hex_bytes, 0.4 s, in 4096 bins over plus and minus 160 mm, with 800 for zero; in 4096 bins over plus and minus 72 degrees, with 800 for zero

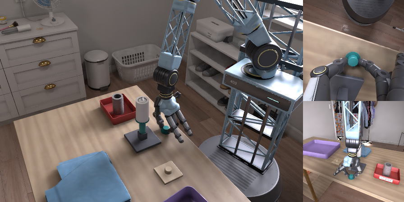R 82 880 1003, 5 100 -4, 71 -6 -71, 27, tips 0 -28 175, 30 121 160, 0 22 177, -30 118 163. Camera 907, 1 59 81, 100 -1 0

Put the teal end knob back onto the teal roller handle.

8008027C08018017EBED08008317F18007858548007BB7EA80076F865
